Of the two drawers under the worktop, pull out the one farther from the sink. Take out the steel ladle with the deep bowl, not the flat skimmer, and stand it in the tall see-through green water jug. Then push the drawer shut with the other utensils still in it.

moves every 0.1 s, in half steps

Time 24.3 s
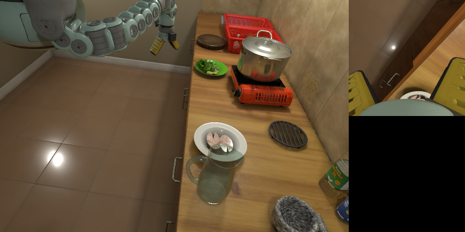C540 R497618503501600500577500563087e479565466

hold
R501506498
R500520500e500520500
R500536500e499534502
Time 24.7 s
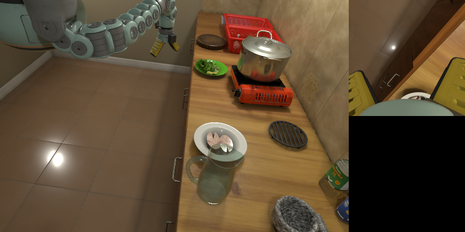C540 R497620502501600500578500563087e479567466

R500546500e500544500
R500550500e498546499
R500548500e498546499
R500538500e500544500
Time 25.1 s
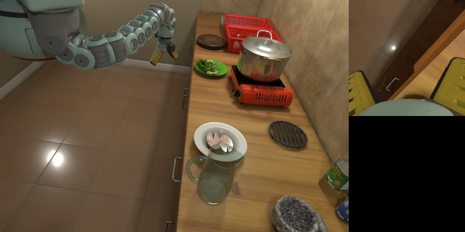C540 R497632502500600499577500563087e479577466

R502524501e500534500
hold
hold
hold
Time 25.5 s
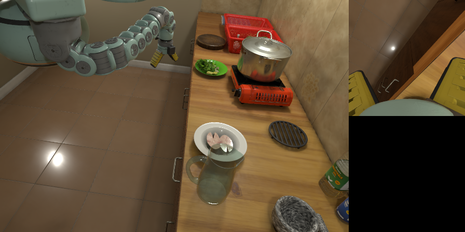C540 R497634502501600500578500563087e479581466

hold
hold
hold
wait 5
R505502497503502497460
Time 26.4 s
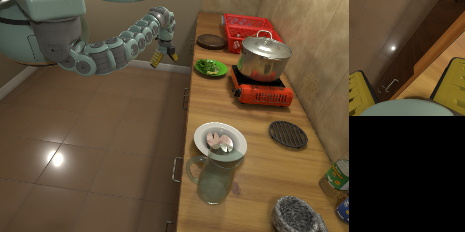C540 R497634502501600500578499563087e479581466

R510504495504504493460
R510504495505504491460
R507502496506502493500
R507502496506502493500
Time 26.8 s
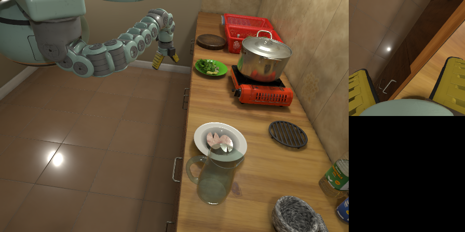C540 R499635501506600504579493561079e478582463

R507502498504502493460
R505498512505492489464
R508494517506490487500
R510498503507500491500
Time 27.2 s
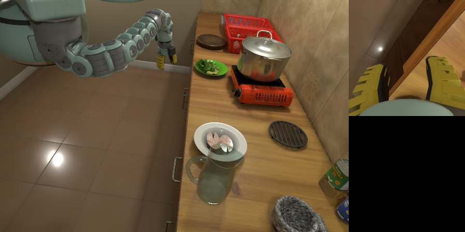C540 R501634503513599507576485563052e477582462

R512508480505512497500
R518514474509516492500e426622541
R523516477513516485500e402604557
R529536463514522481500e392596557
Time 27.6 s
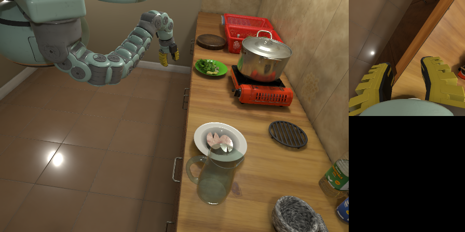C540 R505629504522596516576472559041e472593464

R535566437515528477500e393604540
R535576427514530473500e403600526
R537562429513528470500e423586515
R538536448513522468500
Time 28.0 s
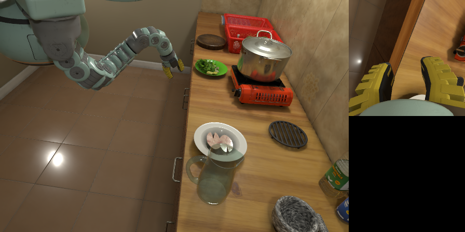C540 R512640493542588523578452541041e456610469

R535518471516516467500
R532516476517514470500
R527520470516512471500
R524524467516512473500e475562478
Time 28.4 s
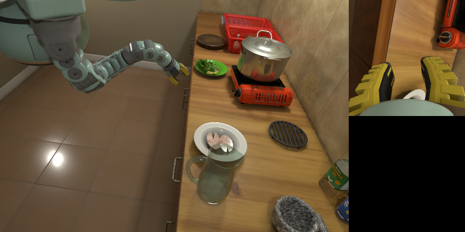C540 R519644488562573529568432526041e449618467

R519528462515512475500
R513530456513510477500
R506536450512508480500
R499542444509508484500
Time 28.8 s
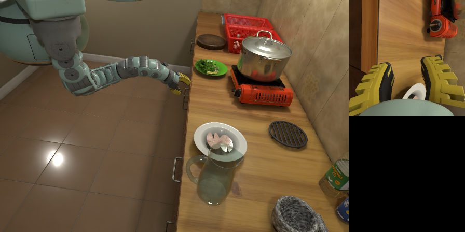C540 R522651478574560531558420514041e444630461

R495548438508508486500
R490550433508506488500
R484552425505504489500
R478558423505504491500
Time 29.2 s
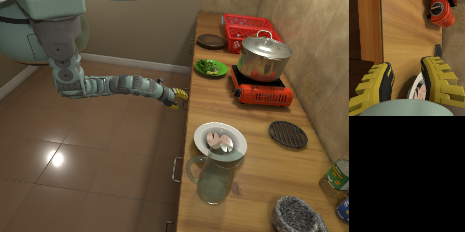C540 R519662462580551531551414508041e437640452

R474562422504504493500
R475562420504504495500
R475562420504502495500
R474562422505502495500
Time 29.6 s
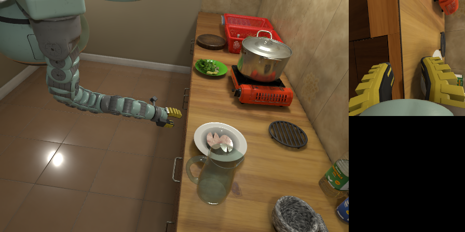C540 R514676445583546530547412504041e430652438

R474560422505502495500
R474560422504502495500e470536425
R474560422504504495500e472528430
R474560422505504495500e478522438
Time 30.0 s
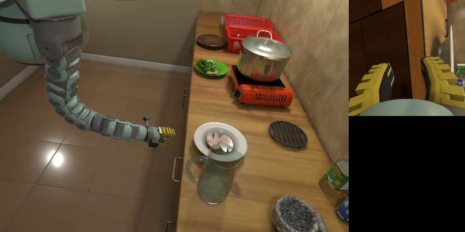C540 R508689427585542530544410501041e423661421

R475560420505504495500e485520450
R475558420504504495500e495518461
R476558424504504495500
R480550432504502495500
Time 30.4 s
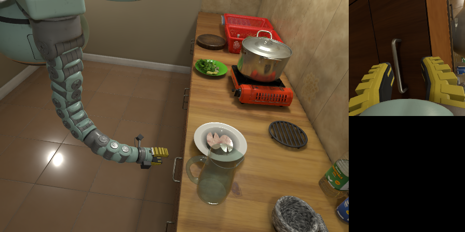C540 R503701412588538530541409497041e422665412

R485534450501502496500
R489520472
R496510491
R501500498
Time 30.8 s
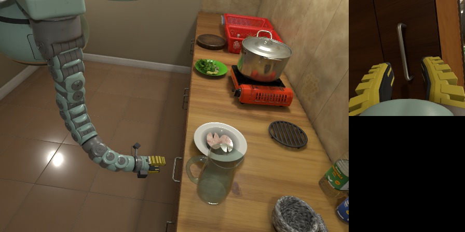C540 R501706404589536529539408496041e424666408

hold
R499500502500500500500
hold
hold
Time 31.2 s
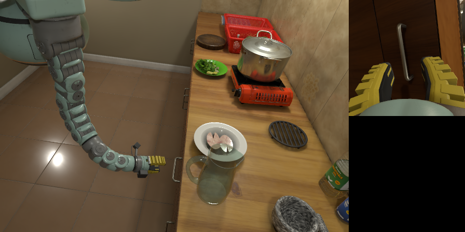C540 R501706404589536529539408496041e424666408

R512506503499502502500
R523514507498504506500
R542522512497508512500
R554530515496512515500
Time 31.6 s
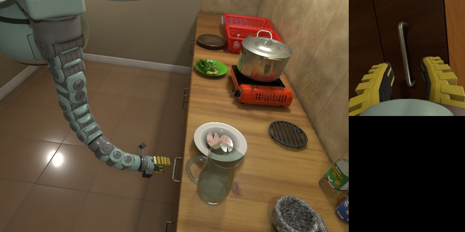C540 R508710406588541525544410495041e429667409

R557528518497510512500
R550524514495508509500
R537522510
R529516508
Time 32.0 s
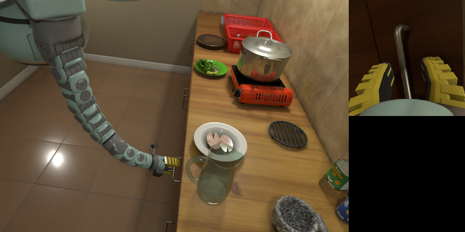C540 R518715409587546520548412495041e440666411

R518514503
R512506501
R510502501
hold
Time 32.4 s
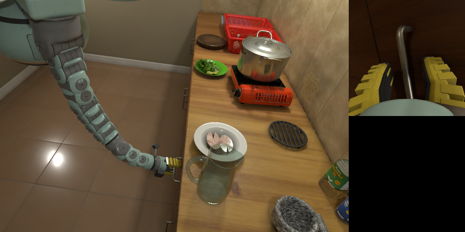C540 R519716410587546519548412495043e444665410

R508500500
R508500500501500502460
hold
hold
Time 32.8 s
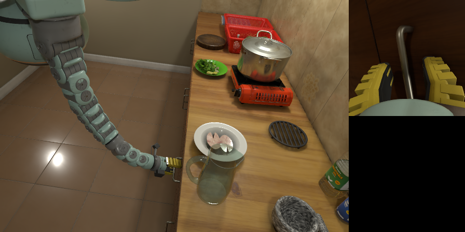C540 R519716410587546519548412495043e444665410

hold
hold
hold
hold
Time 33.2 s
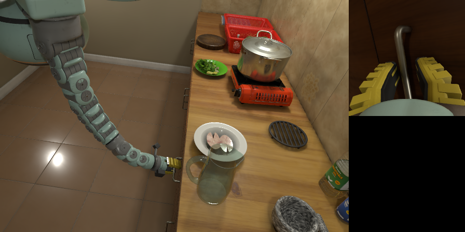C540 R520716410587546519548412495020e444665410

hold
hold
hold
hold
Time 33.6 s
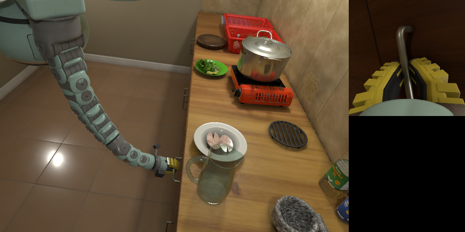C540 R520717410586547519549413495007e445665410

hold
R498496499501498498500
R489496501
R472498502501498498500
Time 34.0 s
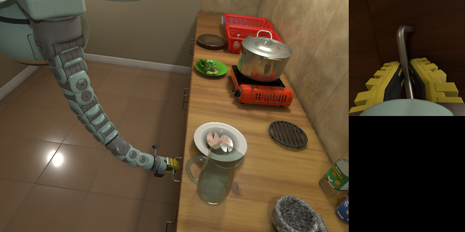C540 R518716410586546520548412495006e443666410

R453498505503496497500
R433498508503494497500
R423498509503494497500
R414498511505492497500
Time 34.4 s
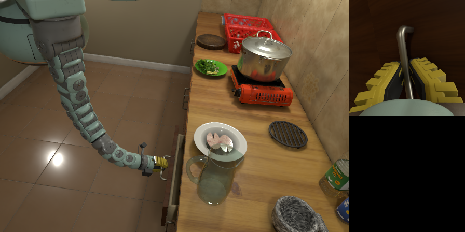C540 R503716411586544524546412496006e430668413

R407496511505492495500
R403496512505492495500e419498508
R402496514505492495500
R404496514505492495500
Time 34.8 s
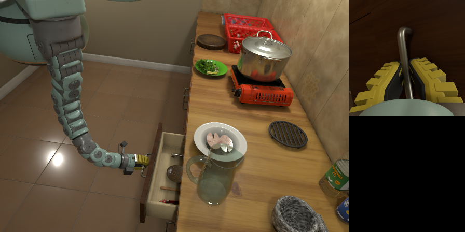C540 R481717414586541530544410496006e413667415

R406496515505492495500
R404494514505490495500
R402494516505490495500
R402494516506492493500
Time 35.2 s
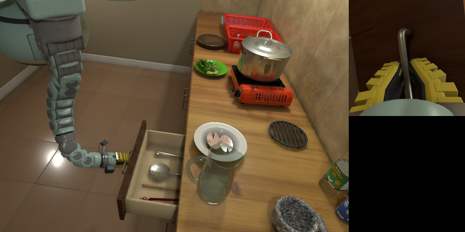C540 R463717415585539536543410497006e400665417

R404494516506492493500
R410492516505492495500
R418494516505492495500
R434492514505494495500
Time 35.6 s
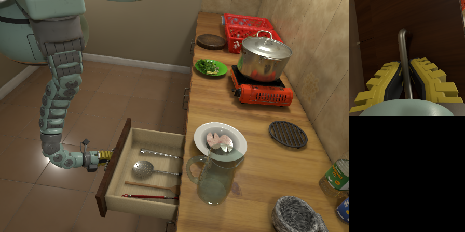C540 R443717417584535541540408497006e392663415

R448492514505494497500
R466492511
R480492511
R491492508
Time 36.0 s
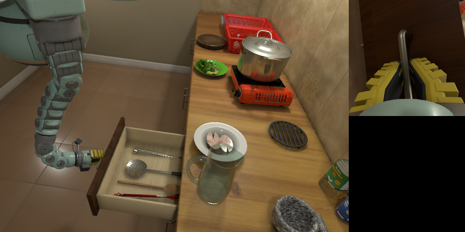C540 R435717418583534543539408497006e389662413

hold
hold
R498492508505498497524
hold
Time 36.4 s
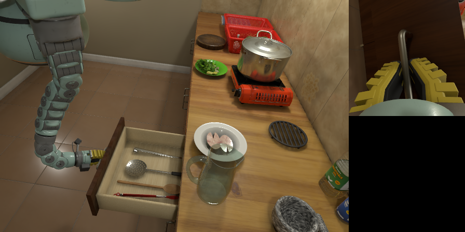C540 R434717418583534544539408497006e389662413

hold
hold
hold
hold
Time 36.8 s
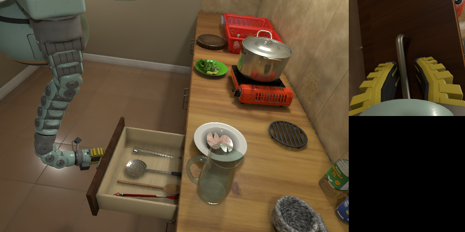C540 R434716419584532545538408496029e389661413

hold
hold
R498500499
R489496495
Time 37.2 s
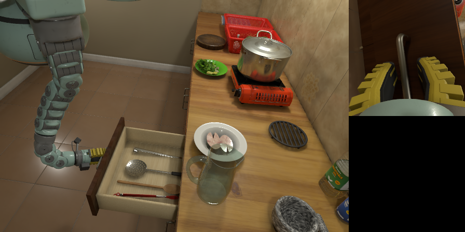C540 R434716419583532545538408496032e389662413

R475490485499500502508
R458478471498498501500
R449466459497494503500
R456452442491488508500e460454464
